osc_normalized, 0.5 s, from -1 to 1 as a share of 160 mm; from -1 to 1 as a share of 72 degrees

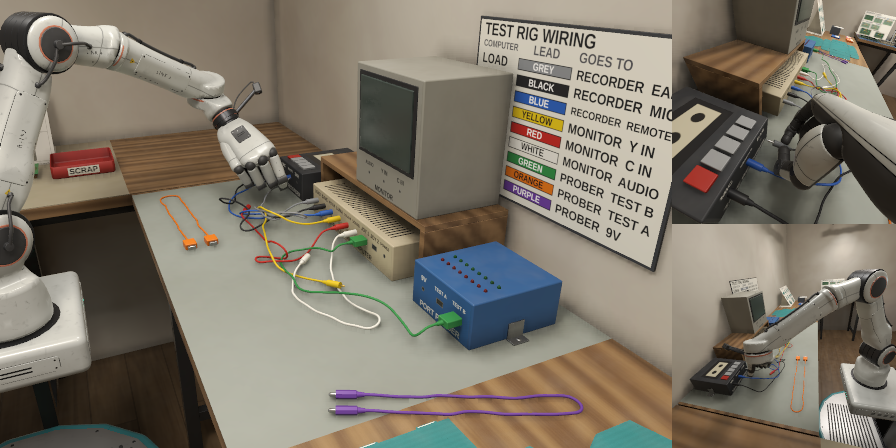R 664 164 33, 41 3 -91, 4 -100 -1, 0, tips 24 54 154, 26 78 156, 9 64 89, -15 61 80, -32 60 72. Base. Camera 223 -1093 519, 39 83 -40, 90 -43 0

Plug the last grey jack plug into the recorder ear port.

[0.016, 0.020, -0.006, -0.002, -0.007, -0.018, 1.00, -0.015, -0.068, 0.049, -0.013, 0.059, 0.051, 0.000, 0.006, -0.013, 0.001, 0.004, -0.013, 0.000, 0.006, -0.011, 0.000, 0.000, 0.000]
